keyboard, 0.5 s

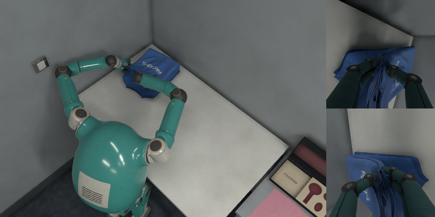R -65 1697 1339, 35 81 47, -49 59 -64, 2, tips 0 -11 144, 12 8 145, -12 9 146. L -244 1697 1477, 35 81 47, 48 -59 65, 4, tips 0 14 144, 12 -6 146, -12 -8 146. Base. Camera 1801, 0 83 56, 100 0 0

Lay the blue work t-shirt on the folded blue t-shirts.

R> a7 f15 s9 i1 x2 L> a7 f16 s10 i1 l1 x4
